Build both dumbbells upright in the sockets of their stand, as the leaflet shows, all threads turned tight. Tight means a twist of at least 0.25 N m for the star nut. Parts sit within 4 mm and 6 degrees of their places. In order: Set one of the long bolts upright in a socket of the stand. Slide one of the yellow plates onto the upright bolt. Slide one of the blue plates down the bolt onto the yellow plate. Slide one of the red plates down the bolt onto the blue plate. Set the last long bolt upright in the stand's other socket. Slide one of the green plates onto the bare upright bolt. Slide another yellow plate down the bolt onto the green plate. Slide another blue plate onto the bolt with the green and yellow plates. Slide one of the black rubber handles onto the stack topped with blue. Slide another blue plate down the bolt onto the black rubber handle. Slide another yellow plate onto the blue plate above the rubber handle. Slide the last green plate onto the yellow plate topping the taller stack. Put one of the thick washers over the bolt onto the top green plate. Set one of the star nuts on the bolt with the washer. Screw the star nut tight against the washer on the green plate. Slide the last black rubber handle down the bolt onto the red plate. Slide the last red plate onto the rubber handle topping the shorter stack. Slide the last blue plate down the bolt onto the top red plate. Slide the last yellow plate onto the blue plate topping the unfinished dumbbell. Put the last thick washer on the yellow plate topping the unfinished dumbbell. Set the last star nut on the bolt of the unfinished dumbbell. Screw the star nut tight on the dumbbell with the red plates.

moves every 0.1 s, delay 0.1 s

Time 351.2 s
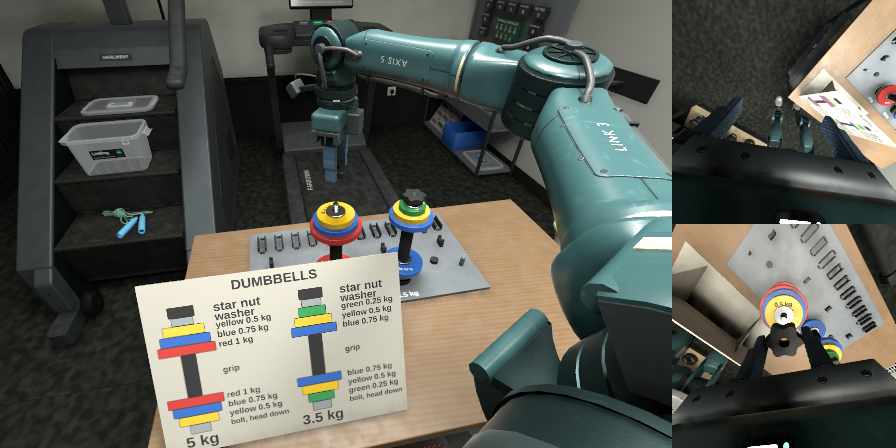C538 R498579390499600500533500594048e558529343 L386543307500600501580500560110e394500233 E464539

hold
hold
R501507500
R501516499500500501500
R501524499
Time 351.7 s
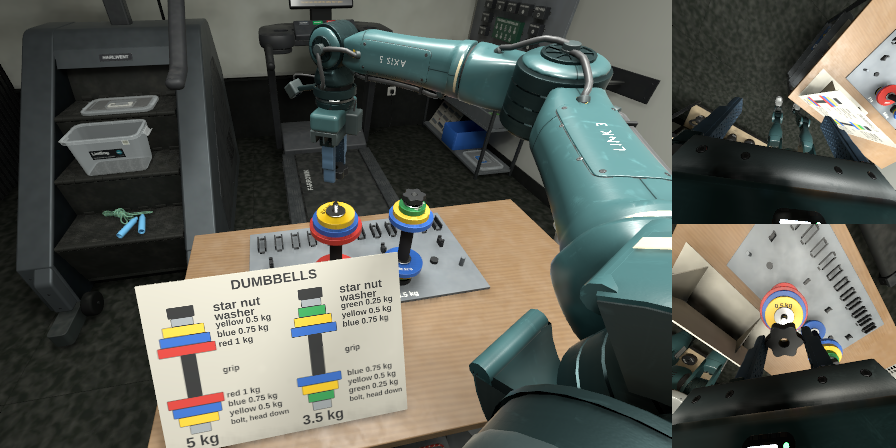C538 R498580390499600500533500594048e557529344 L386543307500600501580500560110e394500233 E464539

R501528500501500501500
R501526500
R501520500
R500510499
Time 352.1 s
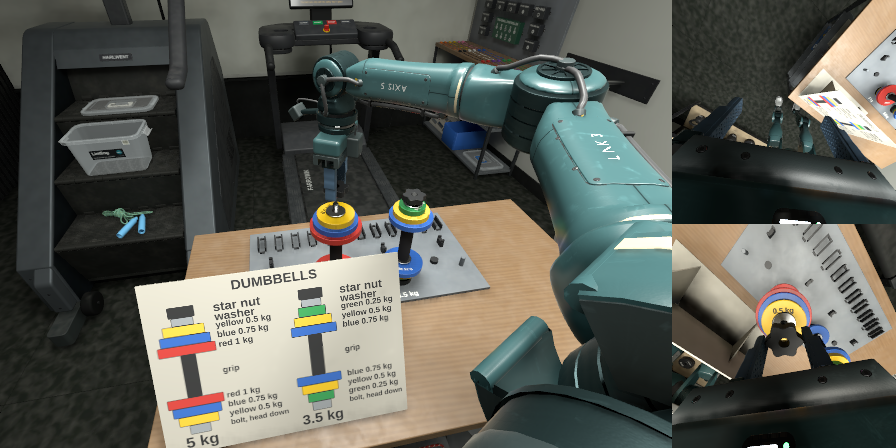C538 R498591390498600501533500594048e559533344 L386543307500600501580500560110e393500233 E464539

R500504500
R500500500
hold
hold
R500501500
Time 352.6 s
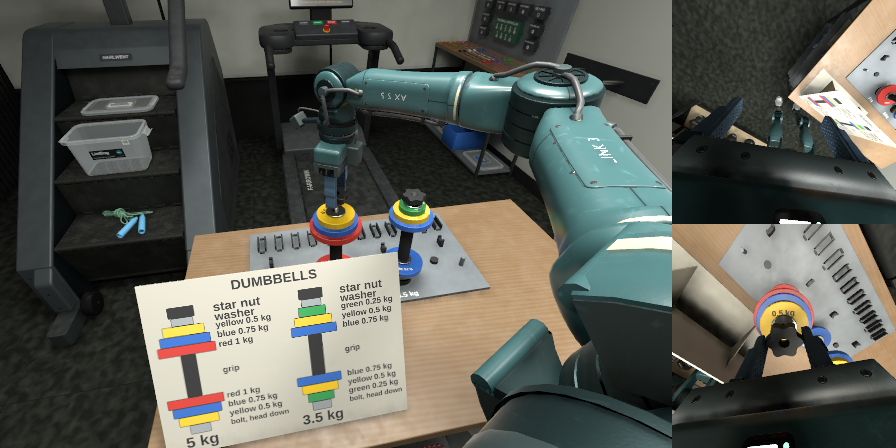C538 R498593390498600501533500594048e559534344 L386543307500600501580500560110e393500233 E464539

R500504500
R500506500
R500506500
R500505500
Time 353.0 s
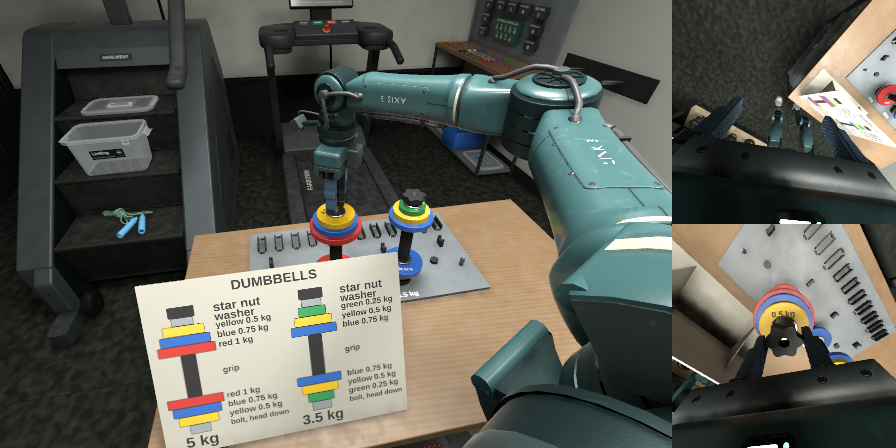C538 R498595390498600501533500594048e559535344 L386543307500600501580500560110e393500233 E464539

R500505500
R500505500
R500506500
R500506500
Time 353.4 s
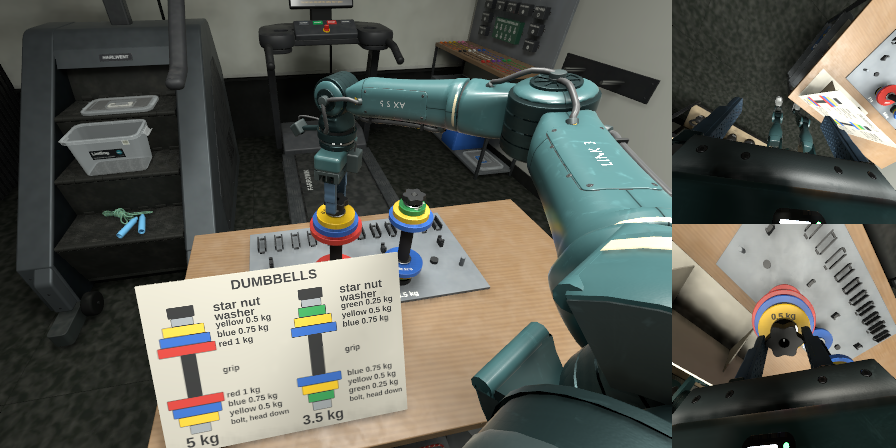C538 R498597390498600501533500594048e559536344 L386543307500600501580500560110e394500233 E464539

R500505500
R500500500
hold
hold
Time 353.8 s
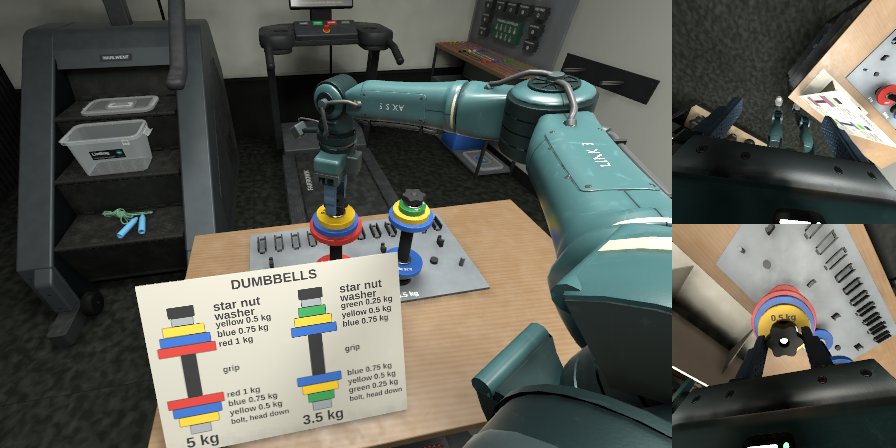C538 R498598390498600501533500594048e559536344 L386543307500600501580500560110e394500233 E464539

hold
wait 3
R501500500500503500500
R501500500500514500500
R500500500500528500500
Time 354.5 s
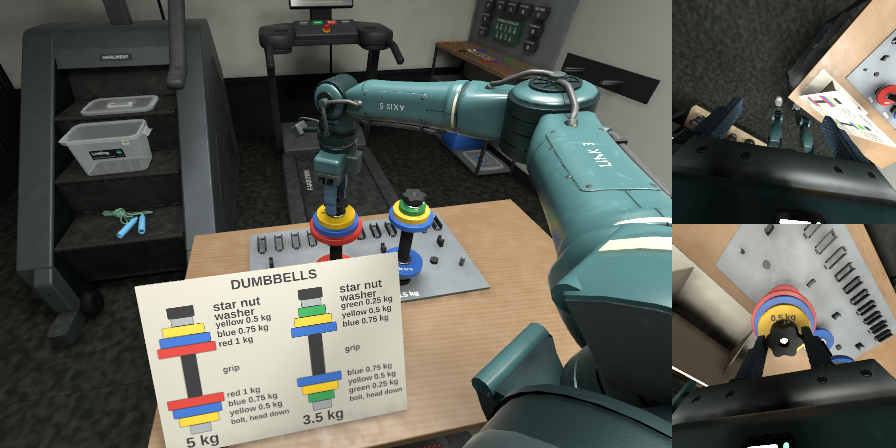C538 R498598390497600501537500593048e559536344 L386543307500600501580500560110e394500233 E464539

R500500500499544500500
R500500500499555500500
R500500499499560501500
R500500499499562501500e500497500
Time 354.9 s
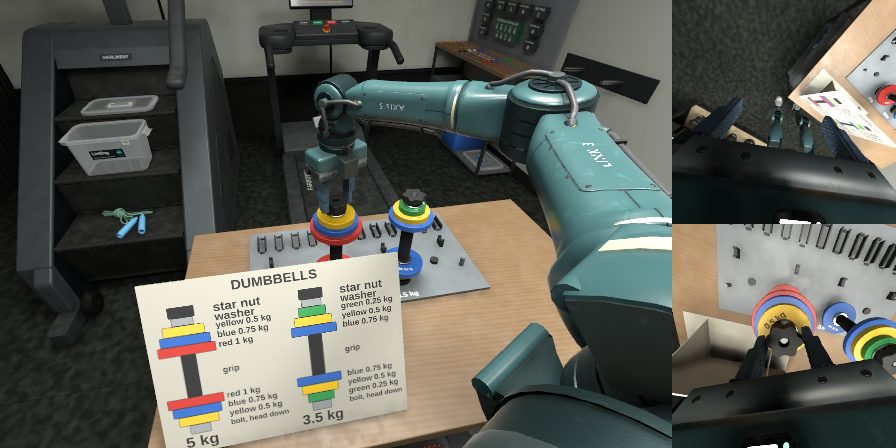C538 R498598390498600501586501551048e559536344 L386543307500600501580500560110e394500233 E464539

R500500499498562501500
R500500500498562502500
R500500500499562502500
R500500500499563501500
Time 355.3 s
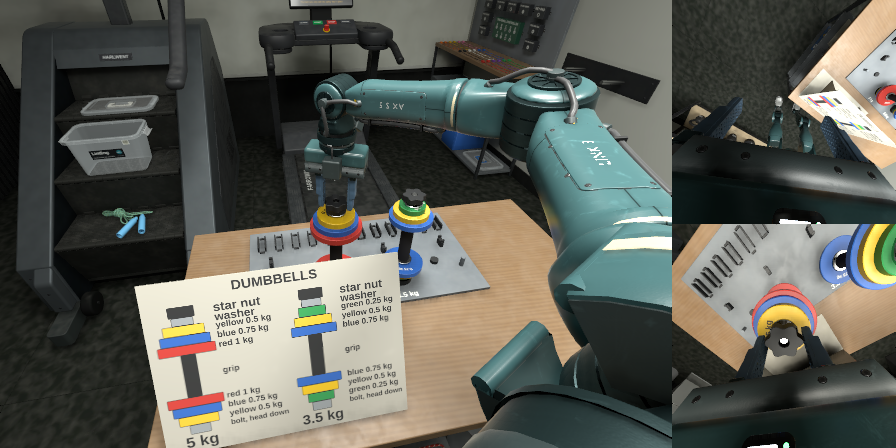C538 R498598390498600500594502466048e559535344 L386543307500600501580500560110e394500233 E464539

R500500500499562501500e500497500
R500500500499562501500
R500500500500562501500
R500500500499560501500
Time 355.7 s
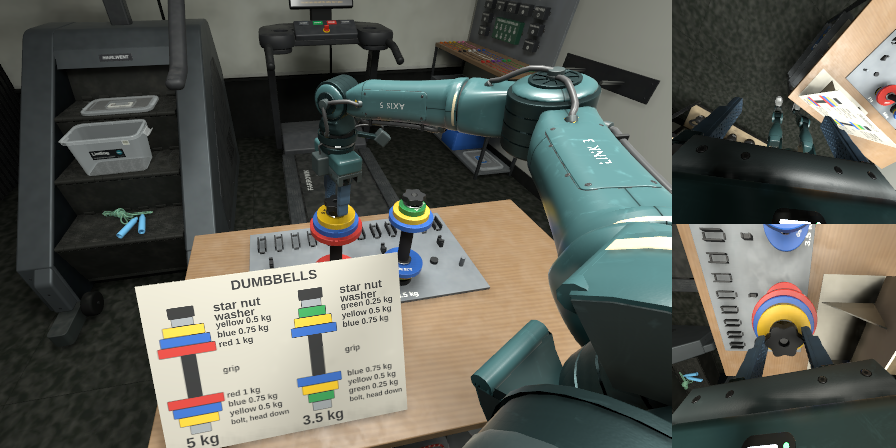C538 R498598390497600501532501405048e559535344 L386543307500600501580500560110e393500233 E464539

R500500500499549500500
R500500500499535500500
R500500499499518500500
R500500499499507500500
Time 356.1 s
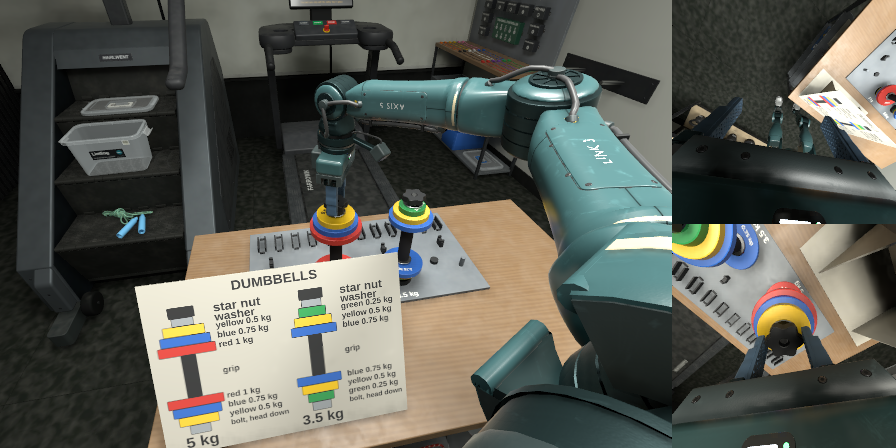C538 R498598390497600501470500405048e559535344 L386543307500600501580500560110e393500233 E464539

hold
hold
R500500500499500500512
hold
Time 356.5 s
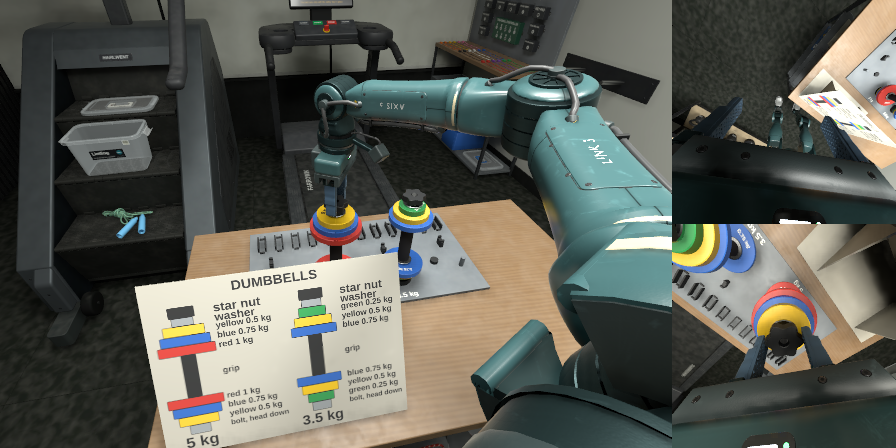C538 R498598390498600501468500405048e559535344 L386543307500600501580500560110e393500233 E464539

hold
hold
R500500500500498500500e499497500
R500500500501486500500e500497500
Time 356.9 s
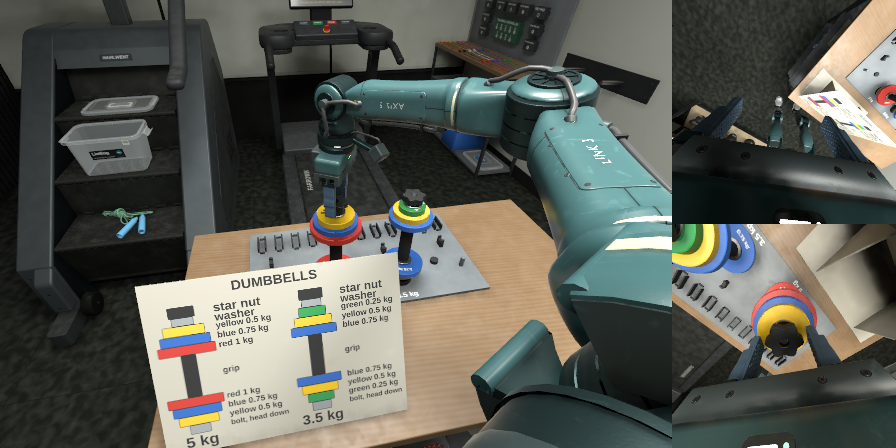C538 R498598390498600500468500405060e559535344 L386543307500600501580500560110e393500233 E464539

R500499500501472500500
R500500499500456500500
R500501500500445500500
R500500500501439500500
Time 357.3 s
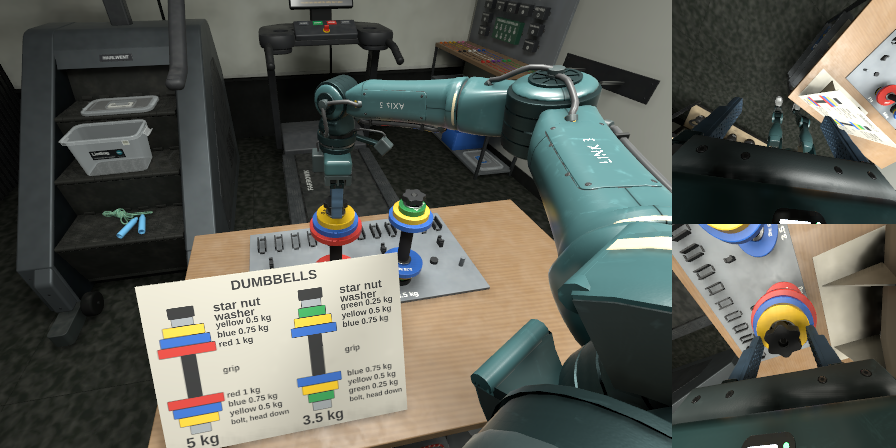C538 R498598390497600500514501401060e559535344 L386543307500600501580500560110e393500233 E464539

R500500500502438500500
R500500500501438500500e501499499
R500500500501438499500
R500499500501438499500
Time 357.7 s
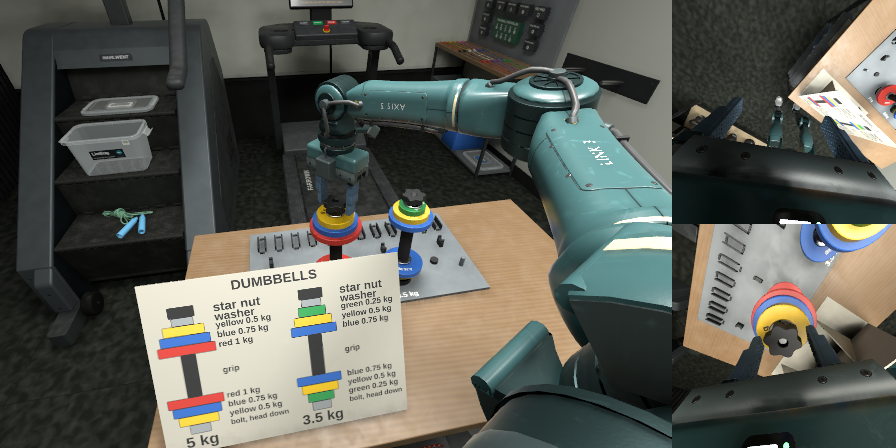C538 R498598390497600500586503449060e559535344 L386543307500600501580500560110e393500233 E464539

R500500500501438500500
R500500500501438500500
R500501500501438500500
R500500500501438500500
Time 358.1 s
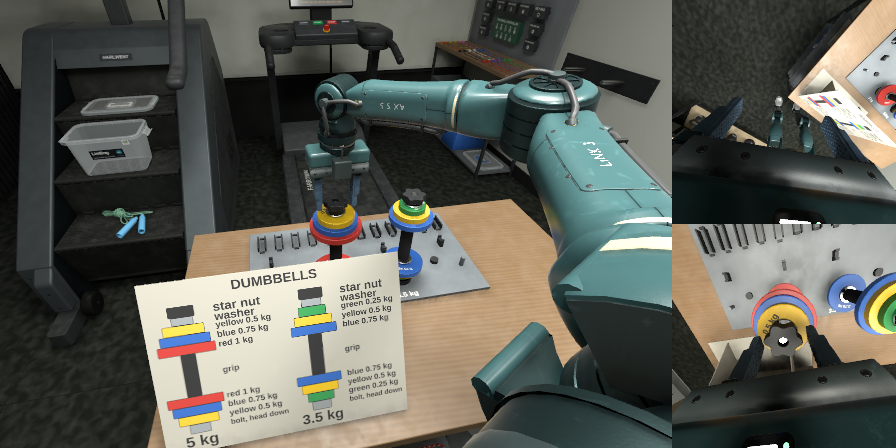C538 R498598390497600501594502535060e559536344 L386542307500600501580500560110e394500233 E464539

R500500500501438500500e500499500
R500500500501438500500
R500500500501438500500
R500500500501438499500
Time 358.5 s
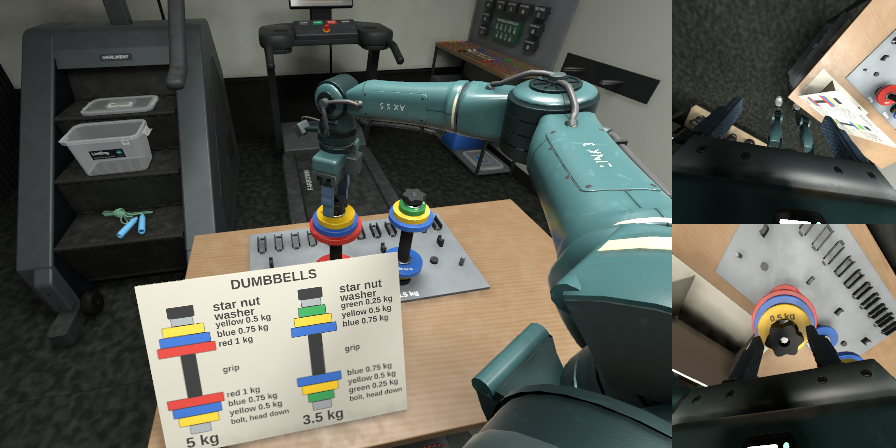C538 R498598390497600500532501595060e559536344 L386543307500600501580500560110e394500233 E464539

R500500500502438499500
R500500500501438500500
R500500500501439500500e500498500
R500500501501446500500
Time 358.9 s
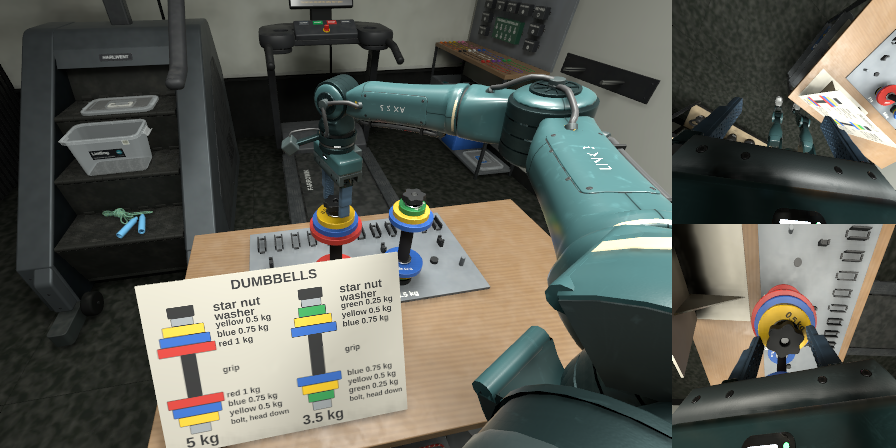C538 R498598390497600501446498584060e559537344 L386543307500600501580500560110e394500233 E464539

R499500500501454500500
R500500500500466499500
R500500500500476499500
R500500500500488500500
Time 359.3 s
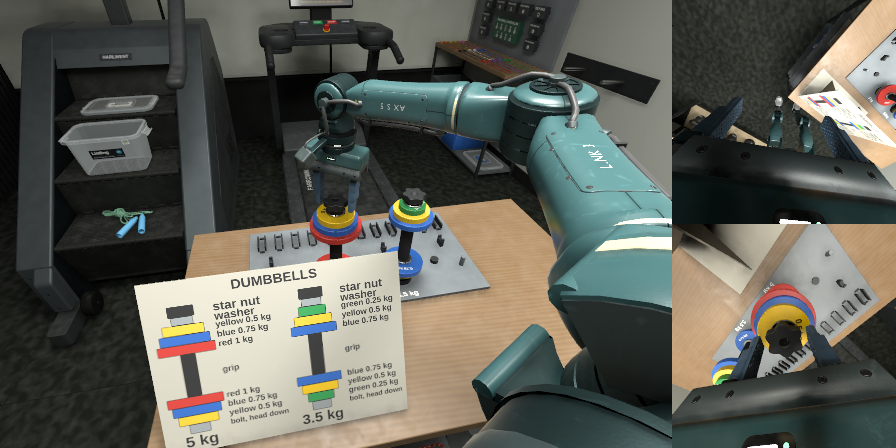C538 R498598390498600501408497539060e559537344 L386542307500600501580500560110e394500233 E464539

R500500500500496500500
hold
R500500500500500500500
R500500500500500500460
R500500500500500500460
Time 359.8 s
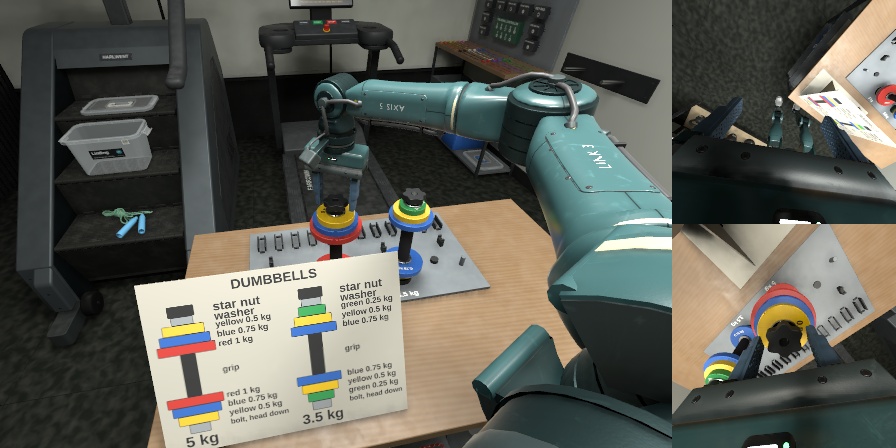C538 R498598390498600501405497532060e559537344 L386542307500600501580500560110e394500233 E464539

R500500500500500500460
R500500500500500500460
R500500500500502500490
R500500500500514500490
